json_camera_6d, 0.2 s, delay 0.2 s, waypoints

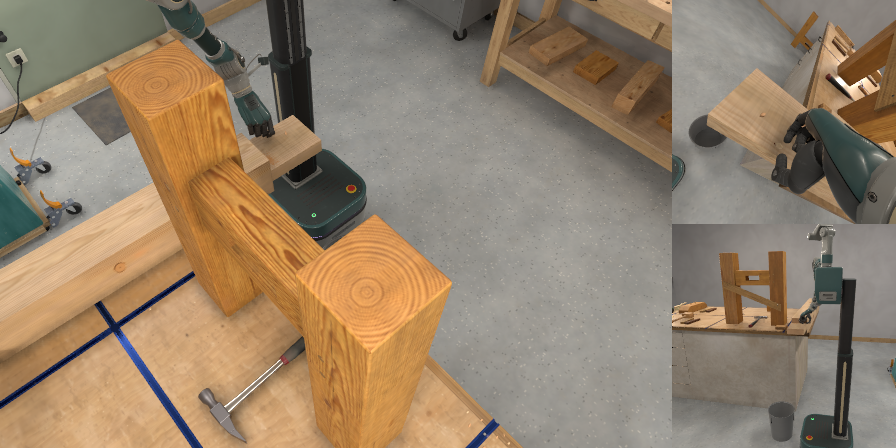R -222 -277 1656, -2 55 84, 64 65 -41, 9, tips 18 30 106, 18 65 108, 6 43 74, -10 41 66, -21 39 59. Camera 2204, -1 -57 -82
{"arm": {"position": [-0.222, -0.277, 1.656], "rotation": [0.765, -0.531, 0.364, 0.643, 0.648, -0.408], "gripper": 0.009, "thumb": [0.018, 0.030, 0.106], "index": [0.018, 0.065, 0.108], "middle": [0.006, 0.043, 0.074], "ring": [-0.010, 0.041, 0.066], "little": [-0.021, 0.039, 0.059]}}

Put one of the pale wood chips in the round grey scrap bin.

{"arm": {"position": [-0.223, -0.278, 1.657], "rotation": [0.765, -0.531, 0.364, 0.644, 0.642, -0.415], "gripper": 0.009, "thumb": [0.017, 0.029, 0.106], "index": [0.017, 0.064, 0.107], "middle": [0.006, 0.043, 0.074], "ring": [-0.010, 0.041, 0.066], "little": [-0.021, 0.039, 0.058]}}
